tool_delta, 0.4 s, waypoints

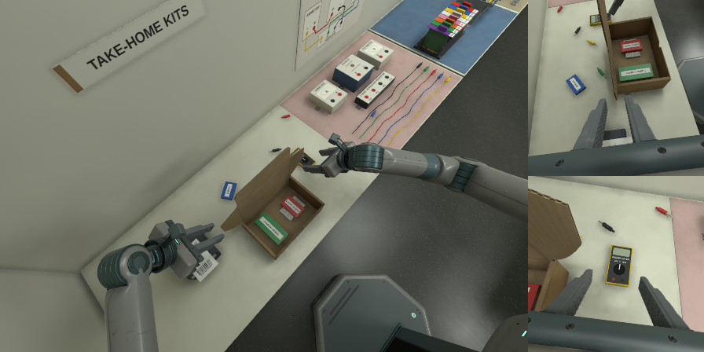R 149 787 427, -40 81 42, 72 0 69, 83. L -174 663 136, 39 83 40, 71 0 -70, 32. Base. Camera 867, -5 90 42, 100 5 0

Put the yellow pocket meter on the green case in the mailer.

R509507582499500502500 L500500500 B500500500
